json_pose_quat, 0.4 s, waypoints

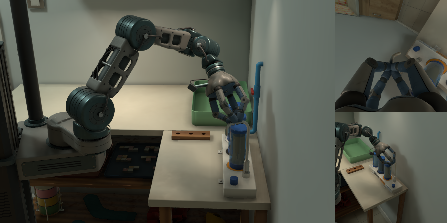R 566 -226 239, 16 -73 -67, 61 60 -51, 3, tips 0 -11 153, 10 0 153, 0 11 154, -11 0 154. Base. Camera 150 -1413 812, 16 90 -40, 98 -18 -3
{"arm": {"position": [0.566, -0.226, 0.239], "rotation": [0.204, 0.269, 0.872, -0.355], "gripper": 0.003, "thumb": [0.000, -0.011, 0.153], "index": [0.010, 0.000, 0.153], "middle": [0.000, 0.011, 0.154], "ring": [-0.011, 0.000, 0.154]}, "base": [0.000, 0.000, 0.000]}

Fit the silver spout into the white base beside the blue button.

{"arm": {"position": [0.568, -0.218, 0.240], "rotation": [0.122, 0.388, 0.869, -0.281], "gripper": 0.000, "thumb": [0.000, 0.008, 0.141], "index": [-0.020, 0.000, 0.129], "middle": [0.000, -0.020, 0.129], "ring": [0.020, 0.000, 0.129]}}
